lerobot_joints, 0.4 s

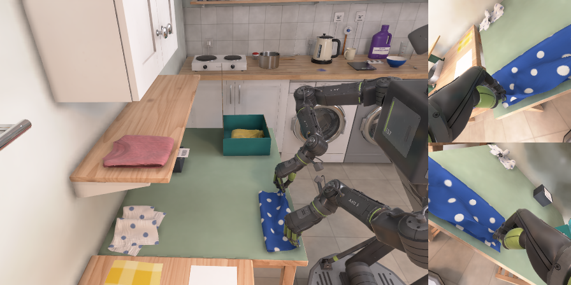R joints 75 31 -105 117 28 -78 97, 432 -60 866, 1 0 -100, 100 6 1, 0, tips 12 51 121, 21 46 124, 1 53 127, -12 47 122, -28 49 109. L joints 79 49 -111 122 28 -70 97, 434 178 860, -1 1 -100, -100 -8 1, 0, tips 16 -40 125, 21 -51 126, 5 -48 126, -12 -47 122, -27 -49 109. Torso joints 459. Base. Camera 648 851 1625, 6 -86 -51, -100 -5 -3
{"right_j1.pos": 74.6, "right_j2.pos": 30.7, "right_j3.pos": -105.1, "right_j4.pos": 117.2, "right_j5.pos": 28.4, "right_j6.pos": -77.9, "right_j7.pos": 96.7, "right_grip.pos": 0, "right_thumb_x.pos": 12.2, "right_thumb_y.pos": 51.1, "right_thumb_z.pos": 121.3, "right_index_x.pos": 21.1, "right_index_y.pos": 46.0, "right_index_z.pos": 124.2, "right_middle_x.pos": 0.7, "right_middle_y.pos": 52.6, "right_middle_z.pos": 127.0, "right_ring_x.pos": -12.5, "right_ring_y.pos": 47.2, "right_ring_z.pos": 121.7, "right_little_x.pos": -27.6, "right_little_y.pos": 49.1, "right_little_z.pos": 109.3, "left_j1.pos": 78.8, "left_j2.pos": 49.0, "left_j3.pos": -111.1, "left_j4.pos": 122.1, "left_j5.pos": 27.5, "left_j6.pos": -70.2, "left_j7.pos": 97.2, "left_grip.pos": 0, "left_thumb_x.pos": 15.6, "left_thumb_y.pos": -39.7, "left_thumb_z.pos": 125.1, "left_index_x.pos": 20.8, "left_index_y.pos": -51.2, "left_index_z.pos": 125.9, "left_middle_x.pos": 5.4, "left_middle_y.pos": -48.2, "left_middle_z.pos": 125.6, "left_ring_x.pos": -12.3, "left_ring_y.pos": -47.1, "left_ring_z.pos": 121.8, "left_little_x.pos": -27.5, "left_little_y.pos": -48.8, "left_little_z.pos": 109.2, "t1.pos": 458.8, "forward.pos": 0.0, "left.pos": 0.0, "turn_left.pos": 0.0}

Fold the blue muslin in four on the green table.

{"right_j1.pos": 73.7, "right_j2.pos": 30.3, "right_j3.pos": -105.3, "right_j4.pos": 114.8, "right_j5.pos": 27.6, "right_j6.pos": -76.1, "right_j7.pos": 96.1, "right_grip.pos": 0, "right_thumb_x.pos": 19.4, "right_thumb_y.pos": 79.5, "right_thumb_z.pos": 104.0, "right_index_x.pos": 18.3, "right_index_y.pos": 26.5, "right_index_z.pos": 113.7, "right_middle_x.pos": 5.2, "right_middle_y.pos": 37.9, "right_middle_z.pos": 119.1, "right_ring_x.pos": -12.5, "right_ring_y.pos": 48.0, "right_ring_z.pos": 121.7, "right_little_x.pos": -27.6, "right_little_y.pos": 49.4, "right_little_z.pos": 109.2, "left_j1.pos": 77.7, "left_j2.pos": 48.2, "left_j3.pos": -111.2, "left_j4.pos": 120.3, "left_j5.pos": 26.7, "left_j6.pos": -69.2, "left_j7.pos": 97.3, "left_grip.pos": 0, "left_thumb_x.pos": 20.7, "left_thumb_y.pos": -80.6, "left_thumb_z.pos": 102.3, "left_index_x.pos": 18.9, "left_index_y.pos": -27.1, "left_index_z.pos": 114.9, "left_middle_x.pos": 4.9, "left_middle_y.pos": -36.9, "left_middle_z.pos": 119.2, "left_ring_x.pos": -12.3, "left_ring_y.pos": -47.3, "left_ring_z.pos": 121.8, "left_little_x.pos": -27.5, "left_little_y.pos": -49.5, "left_little_z.pos": 109.2, "t1.pos": 458.8, "forward.pos": -0.1, "left.pos": 0.0, "turn_left.pos": 0.0}
